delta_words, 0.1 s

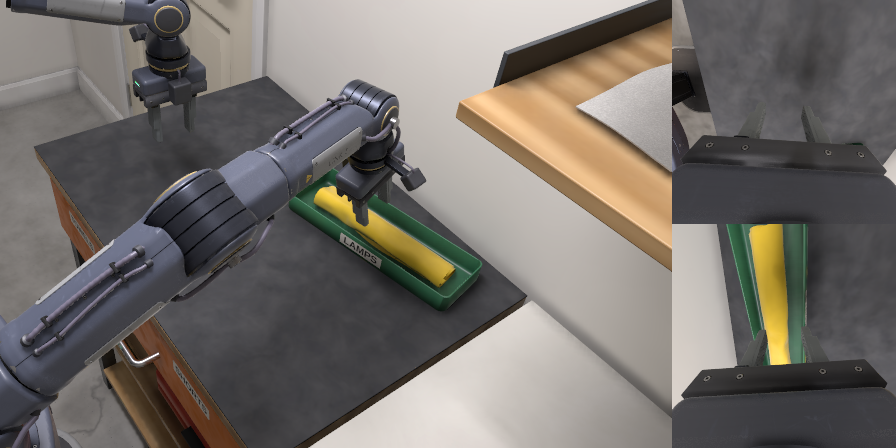R 136 723 817, 18 96 21, -62 28 -73, 47. L -211 710 965, 0 100 0, 79 0 61, 50. Camera 832, 7 68 73, 99 -10 0

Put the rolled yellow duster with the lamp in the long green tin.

R left 13 up 24 near 42 tipaway 0 L right 0
